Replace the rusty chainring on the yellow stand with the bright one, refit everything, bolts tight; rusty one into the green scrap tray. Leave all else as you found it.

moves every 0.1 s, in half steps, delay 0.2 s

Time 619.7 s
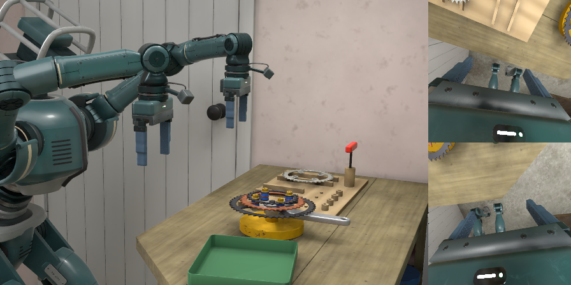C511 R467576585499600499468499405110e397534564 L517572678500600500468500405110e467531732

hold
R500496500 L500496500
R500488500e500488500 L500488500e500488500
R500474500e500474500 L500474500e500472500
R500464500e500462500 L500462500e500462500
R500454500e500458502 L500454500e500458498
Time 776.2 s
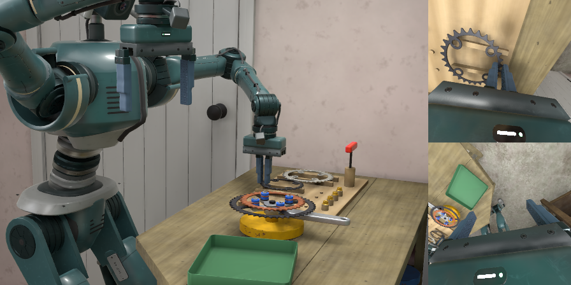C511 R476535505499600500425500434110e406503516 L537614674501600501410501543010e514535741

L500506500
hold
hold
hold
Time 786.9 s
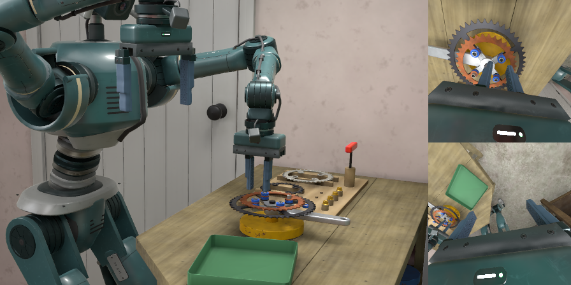C511 R476535505499600500425500434110e406503516 L526597598500600500410500543029e532523670

L500502500
hold
hold
L500506500500500500497
L500512500
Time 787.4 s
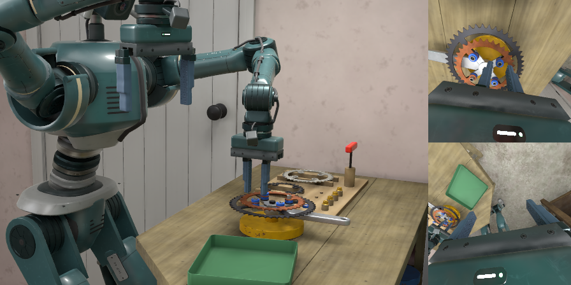C511 R476535505499600500425500434110e406503516 L526598597500600500409500543029e532524669

L500516500
L500518500
L500516500
L500512500
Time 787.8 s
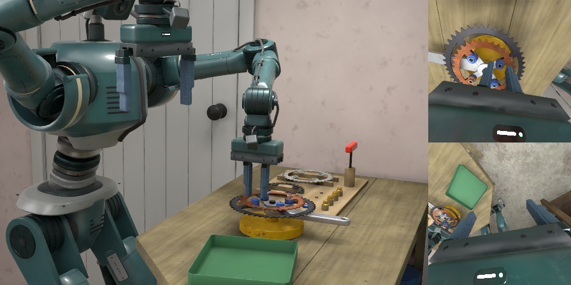C511 R476535505499600500425500434110e406503516 L526601597500600500409500543026e532526669

L500506500
hold
L500500500500502500489
hold
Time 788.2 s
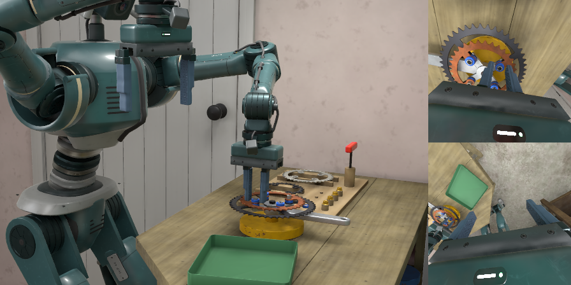C511 R476535505499600500425500434110e406503516 L526603597500600500409500542026e532527669

hold
L500500500500498500495
hold
hold
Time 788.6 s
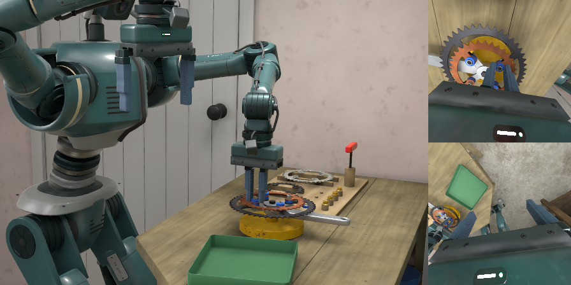C511 R476535505499600500425500434110e406503516 L526603597500600500410500543018e532527669

L500494500e498490500
L500486500
L498480500
L500476502
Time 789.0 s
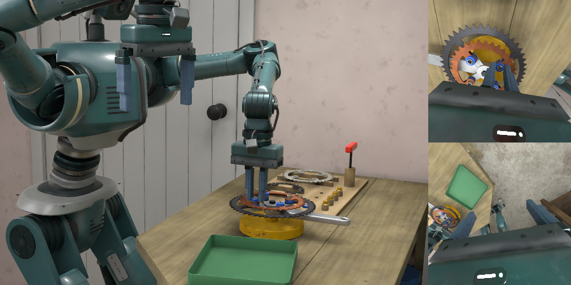C511 R476535505499600500425500434110e406503516 L526601597500600500410500543018e532525669

L509478509
L517482520
L533488539
L547494557e508494558
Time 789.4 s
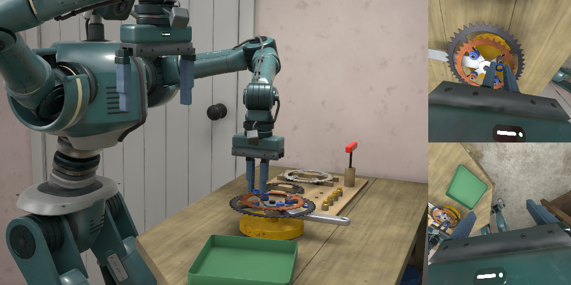C511 R476535505499600500425500434110e406503516 L528597600500600500409500543018e533523672

L559498572e507494570
L566500579
L568500584
L568500584
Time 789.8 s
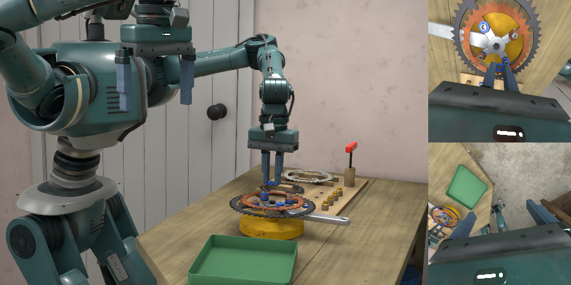C511 R476535505500600500425500434110e406503516 L540596615500600500409500543018e534523687

L568500584e492502572
L568502584
L566504579
L563512575
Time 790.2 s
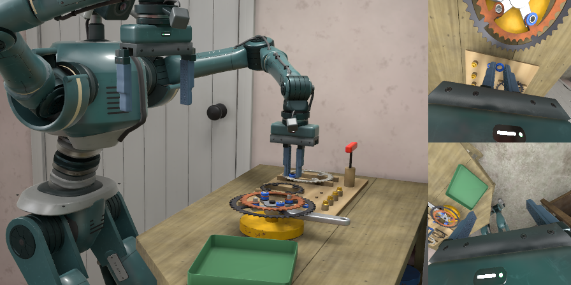C511 R476535505499600500425500434110e406503516 L555596633500600500410500543018e533524703

L549532559
L533552541e498520518
L519562523e502518502
L509564509
